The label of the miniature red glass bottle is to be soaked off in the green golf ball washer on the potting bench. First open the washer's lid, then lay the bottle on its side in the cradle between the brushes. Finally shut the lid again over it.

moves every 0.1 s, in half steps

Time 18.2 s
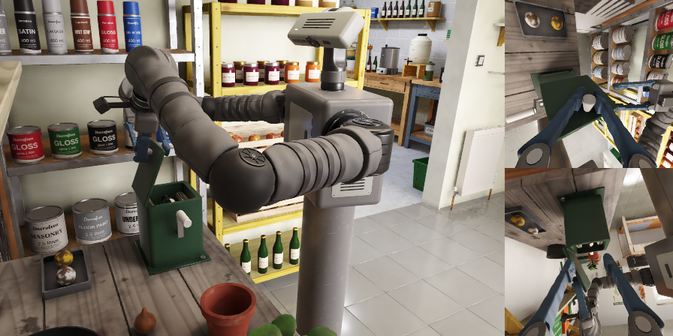C519 R434584513538556426589500546060e460573622 L435575481471584546485449584015e498554388

L570532532467520533500
L566540530466518531500
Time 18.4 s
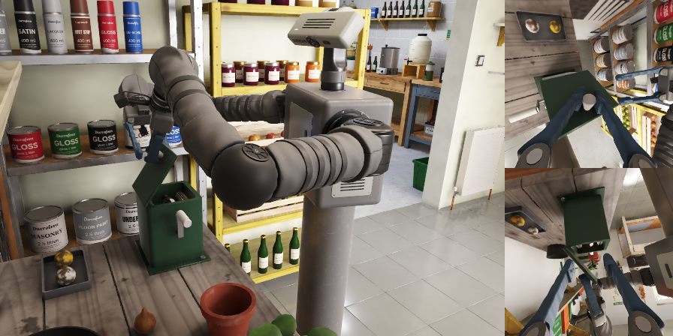C519 R434584513538556426589500546060e460573622 L441577483465585540494456590015e499552388

L561548526465516530500
L555556526462514529500
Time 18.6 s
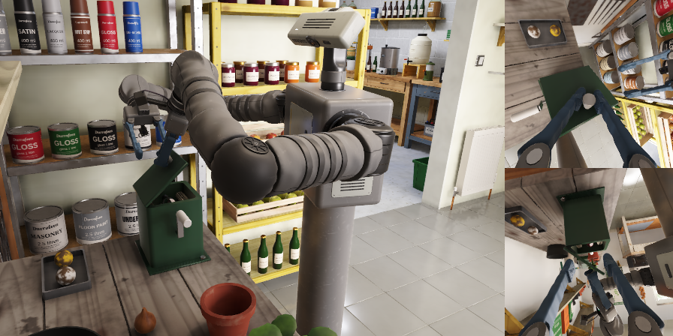C519 R434584513538556426589500546060e460573622 L446580486459585533502465594015e498549389

L550562522461512528500
L545568519461510528500
